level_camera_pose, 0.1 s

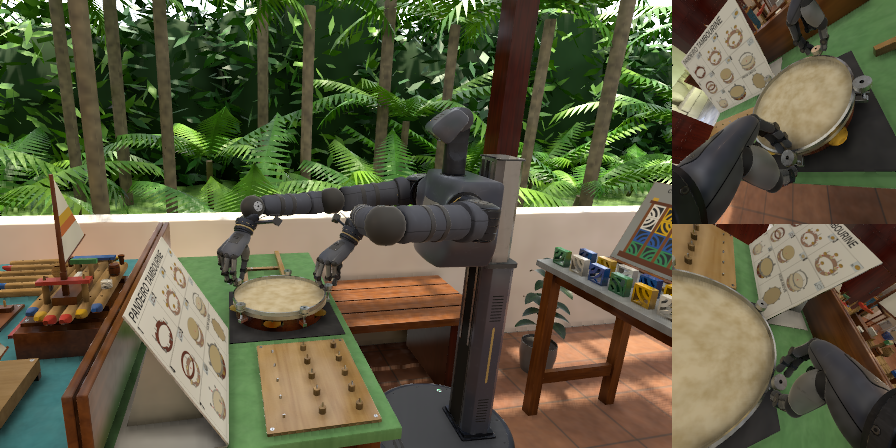R -274 511 1235, 0 100 0, -40 0 -92, 28, tips 15 25 124, 24 68 126, 6 68 125, -10 40 66, -21 39 60. L -2 511 1222, -1 100 0, 79 1 61, 28, tips 15 -25 124, 24 -68 125, 7 -68 126, -10 -40 66, -22 -39 59. Base. Camera 581, 1 26 97, 100 -4 0
R432628559500600500460500408028t500500500i500500500m500500500r500500500l500500500 L499628555499600500579501561028t500500500i500500500m500500500r500500500l500500500 B500500500

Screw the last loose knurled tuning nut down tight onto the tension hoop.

R431628559500600500451500413012t500510500i500494500m500495500r500500499 L499628555499600500585501553020t500498500i500501500m500502499
